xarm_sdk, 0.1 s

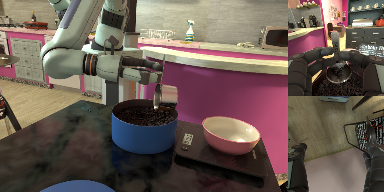R 659 62 977, 0 0 -100, 0 100 0, 152, tips 0 -92 177, 15 90 178, -15 90 178. L 315 732 945, -70 71 -9, 71 70 0, 8, tips 0 18 160, 15 -14 160, -15 -12 160. Camera 760 1061 1074, -71 -62 -33, -67 74 6
right.set_servo_cartesian([658.6, 62.0, 977.4, -180.0, 0.1, 180.0])
right.set_gripper_position(850)
right.move_thumb(0.0, -91.8, 176.7)
right.move_index(15.2, 90.2, 178.2)
right.move_middle(-15.2, 90.2, 178.2)
left.set_servo_cartesian([314.6, 732.1, 945.3, 180.0, -84.6, 134.7])
left.set_gripper_position(46)
left.move_thumb(0.0, 17.8, 159.8)
left.move_index(15.2, -13.7, 159.9)
left.move_middle(-15.2, -12.2, 160.2)

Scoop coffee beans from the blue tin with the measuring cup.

right.set_servo_cartesian([658.7, 62.1, 977.2, -180.0, 0.1, 180.0])
right.move_index(15.2, 90.1, 178.2)
right.move_middle(-15.2, 90.1, 178.2)
left.set_servo_cartesian([316.7, 729.5, 928.3, 184.0, -86.5, 130.7])
left.set_gripper_position(0)
left.move_thumb(0.0, 13.4, 157.2)
left.move_index(15.2, -11.7, 158.7)
left.move_middle(-15.2, -9.7, 159.1)
